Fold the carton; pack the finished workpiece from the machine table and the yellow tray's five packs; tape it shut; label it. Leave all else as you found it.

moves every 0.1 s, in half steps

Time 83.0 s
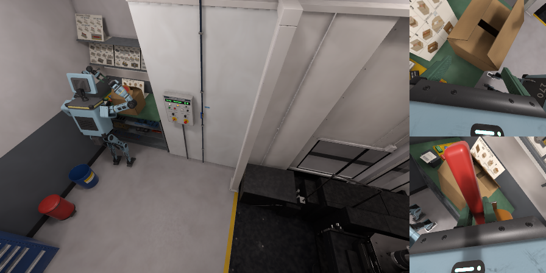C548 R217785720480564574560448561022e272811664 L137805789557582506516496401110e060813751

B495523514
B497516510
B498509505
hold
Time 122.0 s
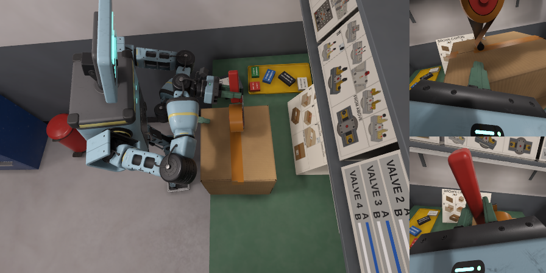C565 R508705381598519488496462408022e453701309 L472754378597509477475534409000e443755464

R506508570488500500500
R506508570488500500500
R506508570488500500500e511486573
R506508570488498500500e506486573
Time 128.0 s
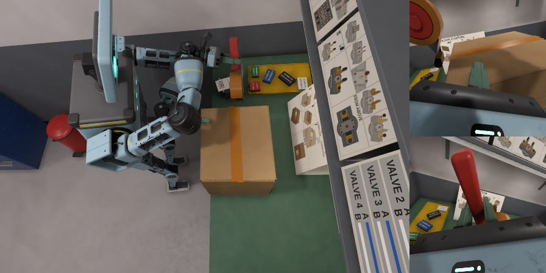C565 R510713424597518485497448415022e457701355 L472753378597510476474534410000e443754464

R498426467517500498500e495472460 L499480497
R499424462517500498500e493472459 L498478499
R497428466517500498500e492474458 L500478500
R499456478510500499500 L500488500
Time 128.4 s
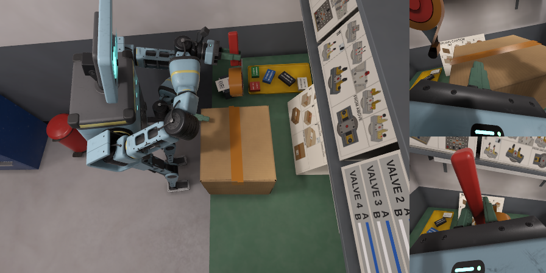C565 R510696416597519488496462408022e455695347 L472748378597510476474534410000e444752464

R500486493 L500498500
hold
hold
hold
R498498499500500500500
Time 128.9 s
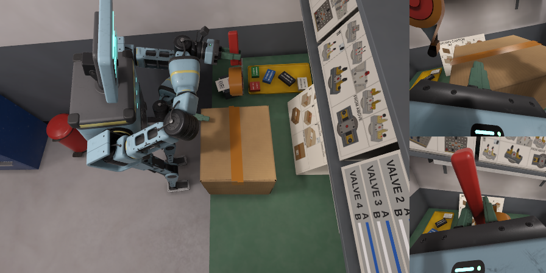C565 R510696416598519488496462408022e455694346 L472748378597510476474534410000e444751464

hold
L499502497
hold
R500500500
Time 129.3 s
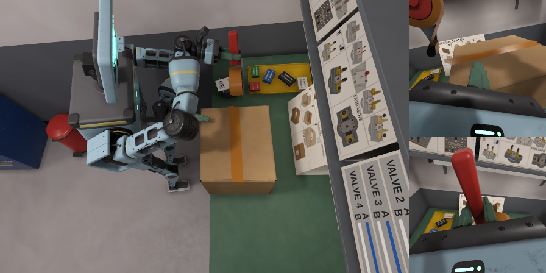C565 R510696416597519488496462407022e455694346 L472748377597510476474534410000e444752463

hold
hold
R507502465486498508500 L502498513500498500500
R512506431474498517500 L506496526500496500500
R516506412469498521500 L509496528500494500500
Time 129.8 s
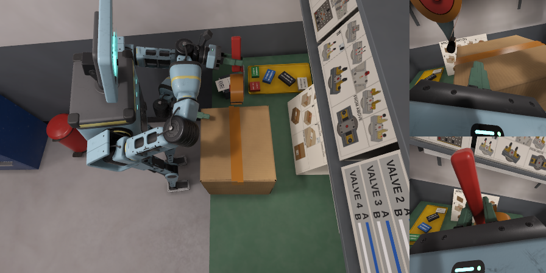C565 R512697406596526487501451413022e455694340 L473748381597510478476534409000e444752465

R515508414469498521500e492490431 L508496526498494499500
R515506414469496521500e487488430 L507496525498496499500
R512504415469496521500e486494432 L505496524498496499500
R511502412471496522500e485498434 L507494520498496499500
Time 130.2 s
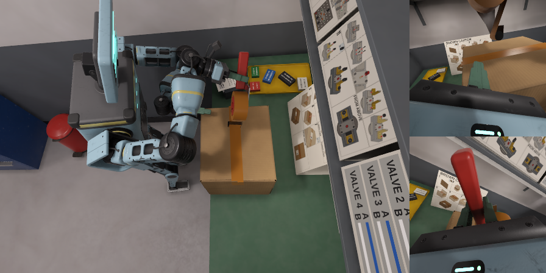C565 R515698388591537482513434426022e453693324 L475747386598509481479533408000e443752469

R511506412471494522500e484502435 L508496518500496500500
R511506409469492521500e481502436 L508496518500496500500
R510502411469492521500e476498438 L505494519
R509508413471492522500e477502443 L505498519498498499500
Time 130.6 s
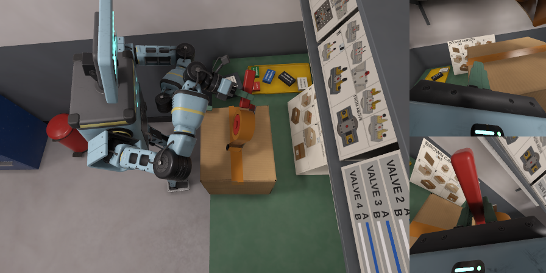C565 R518700368585548479529423442022e449693310 L476746390598509484481533407000e443751472

R506504413471490522500e477504448 L508494518499496497500
R506506413471490522500e476506449 L508494518
R505506411473488523500e475506451 L508492518498498499500
R506510413473488523500e479512456 L508496518498498499500
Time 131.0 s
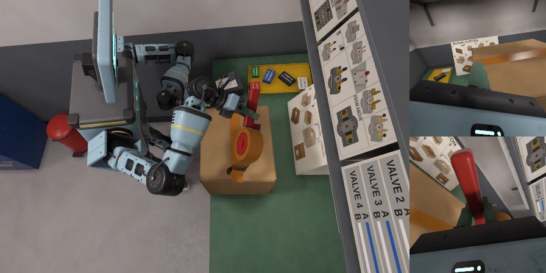C565 R519702349578558476546421461022e444695299 L478745394599508485484532407000e443751476

R503508414473486523500e475510456 L508494518498498499500
R501508418475484523500 L508490518498498499500
R500512419475484523500 L506492517
R502518420475484523500 L506494517500496500500
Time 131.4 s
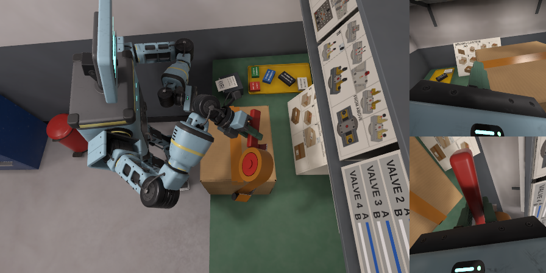C565 R519704333571565474562424479022e439698290 L480743397599507486485532406000e442750480

R502518420475482523500 L509492517501496498500
R498520423477480524500 L509490517
R496524426478480522500 L507490516501498498500
R495524428478480522500e478512474 L507490516e500488512
